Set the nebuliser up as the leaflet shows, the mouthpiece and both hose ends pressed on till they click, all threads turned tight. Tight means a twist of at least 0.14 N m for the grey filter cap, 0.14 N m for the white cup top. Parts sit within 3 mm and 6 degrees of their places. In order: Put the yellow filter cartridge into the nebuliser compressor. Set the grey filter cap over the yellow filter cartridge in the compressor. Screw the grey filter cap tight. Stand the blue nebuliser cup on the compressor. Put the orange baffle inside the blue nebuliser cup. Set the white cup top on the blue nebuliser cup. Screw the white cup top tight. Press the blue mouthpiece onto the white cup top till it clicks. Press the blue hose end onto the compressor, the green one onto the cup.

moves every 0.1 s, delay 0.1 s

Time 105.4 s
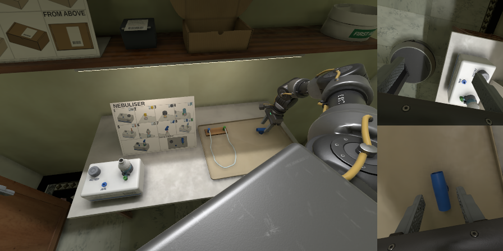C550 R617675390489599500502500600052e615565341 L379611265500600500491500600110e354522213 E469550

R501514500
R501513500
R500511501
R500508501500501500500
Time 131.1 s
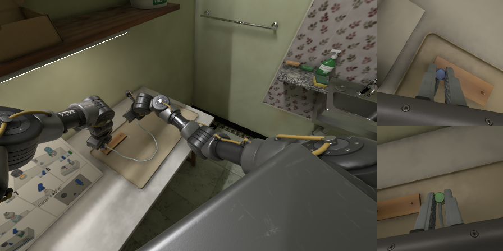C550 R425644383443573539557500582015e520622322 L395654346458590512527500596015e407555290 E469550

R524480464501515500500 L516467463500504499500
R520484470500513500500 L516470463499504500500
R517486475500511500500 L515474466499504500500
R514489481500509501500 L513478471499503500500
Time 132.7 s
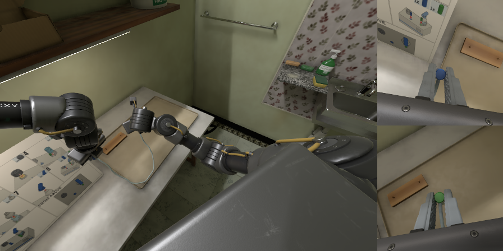C550 R439632363457571555579501561015e529629317 L406633321460590516537500593015e395534282 E469550

hold
R500497500 L500497500
R500491500e501491501 L500491500e500491500
R500482500e502481501 L500482500e500482500
R500475499e501474501 L500475500e500475500
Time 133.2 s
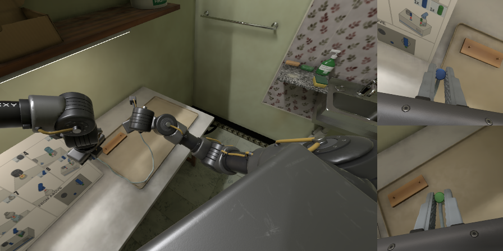C550 R439632363457571555579501561015e529628317 L406632321460590516537500593015e395533282 E469550

R501472499e498475500 L501472499e500473499
R501471499e497476499 L501471500e500472499
R500475500e499476500 L500475500e500475499
R499481500e503476502 L500481500e500480501
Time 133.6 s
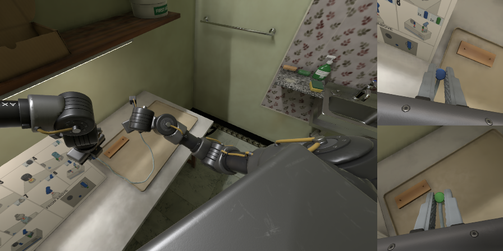C550 R439631363457571555579501561015e528628317 L406631321460590516537500593015e395532282 E469550

L500491500e500489501
hold
hold
hold
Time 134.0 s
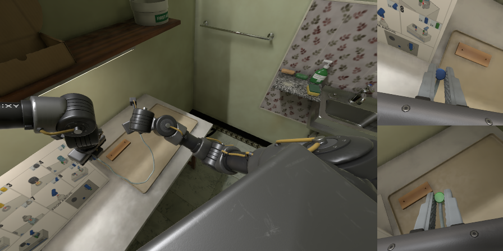C550 R439633363457571555579501561015e529629318 L406633321460590516537500593015e395535282 E469550

hold
L500499499
B500500501
R501499500 B500500508
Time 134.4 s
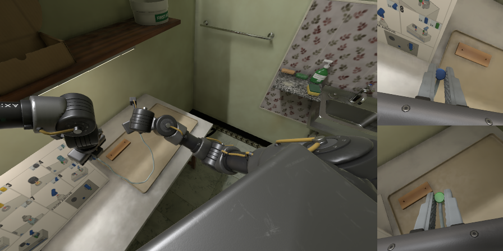C550 R439632363457571555579501561015e529629318 L406633321460590516537500593015e395534282 E469550

B500500519
B500500530
R497500498 L498500498 B500500540
B500500549
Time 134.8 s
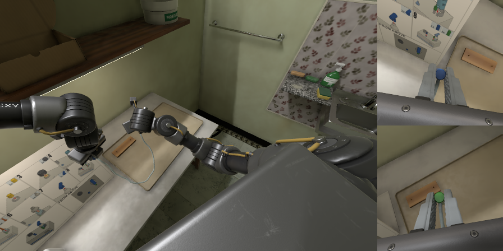C550 R439632363457571555579501561015e529629317 L406633321460590516537500593015e395534282 E469550

B500500557
R500499500 B500500564
B500500570
R499499499 L499500499 B500500575
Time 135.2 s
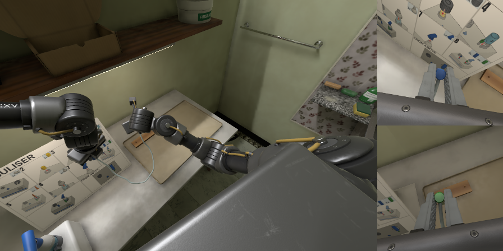C550 R439632363457571555579501561015e529629317 L405633321460590516537500593015e394534282 E469550

B500500579
B500500582
L500499499 B500500581
B500500582
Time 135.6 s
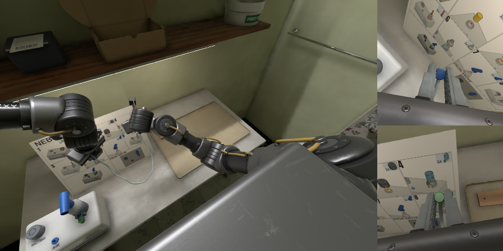C550 R439632363457571555579501561015e529629318 L405633321460590516537500593015e395534282 E469550

B500500579
B500500577
B500500572
B500500565
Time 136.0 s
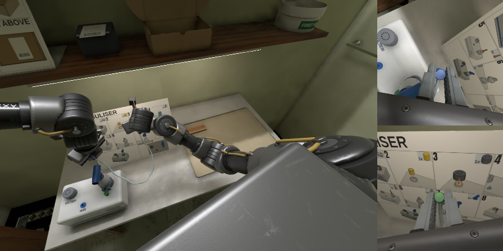C550 R439632363457571555579501561015e531629317 L405633321460590516537500593015e396534284 E469550

B500500559
B500500550
R502500500 L501500500 B500500541
L501500501 B500500531
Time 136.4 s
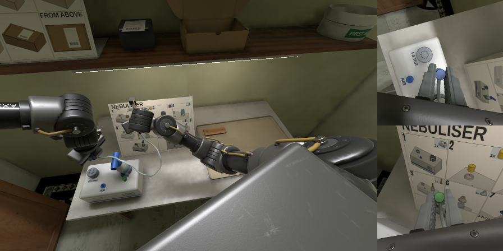C550 R439632363457571555579500561015e529629318 L405633321460590516537500593015e394534282 E469550

B500500520
R502499501 B500500510
L502500501
hold
